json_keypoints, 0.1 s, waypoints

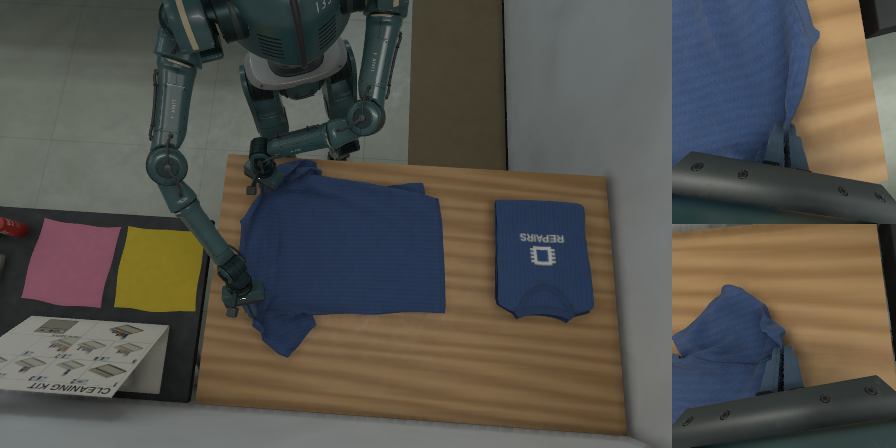R 657 -319 807, 55 -4 -84, -8 -100 0, 3. L 299 -197 803, 19 -17 -97, -73 -69 -2, 4. Base. Camera 728 -71 2018, -21 5 -98, 26 96 -1
{"right": {"points": [591.6, -313.7, 907.7, 658.2, -307.4, 807.4, 656.4, -330.5, 807.5]}, "left": {"points": [276.5, -177.2, 919.2, 290.7, -205.7, 802.9, 308.1, -189.2, 803.5]}, "base": [0.0, 0.0, 0.000]}

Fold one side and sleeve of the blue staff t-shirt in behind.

{"right": {"points": [594.9, -314.3, 909.6, 661.6, -309.8, 809.5, 659.9, -329.7, 809.5]}, "left": {"points": [274.6, -175.7, 917.7, 288.9, -204.4, 801.7, 303.5, -190.7, 801.8]}, "base": [0.3, 0.0, 0.000]}
